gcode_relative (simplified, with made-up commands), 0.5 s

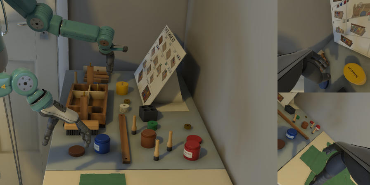R 386 -369 164, 0 0 -100, 100 0 0, 96, tips 15 -12 123, 24 105 124, 6 106 125. L 524 371 92, -1 0 -100, -6 -100 0, 20, tips 15 -29 125, 24 -64 126, 6 -65 125. Base. Camera 481 -1410 800, 9 91 -41, 100 -8 5

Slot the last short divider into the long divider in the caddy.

T2 G91 G1 X-63.4 Y74.7 Z-1.6 A-0.1 B0.1 C-0.5 S20.8
